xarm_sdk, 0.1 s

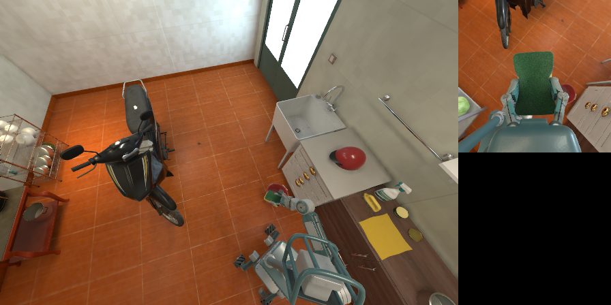R 151 452 484, -20 65 -74, 96 29 0, 46. Base. Camera -203 461 1493, 30 36 -88, 77 -64 0
arm.set_servo_cartesian([150.9, 451.5, 483.8, -179.9, -42.6, 106.9])
arm.set_gripper_position(562)
base.move(0.0, 0.0, 0.0)

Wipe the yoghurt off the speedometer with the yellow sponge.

arm.set_servo_cartesian([150.9, 451.6, 483.8, -180.0, -42.7, 106.9])
arm.set_gripper_position(544)
base.move(6.5, 37.3, 5.7)
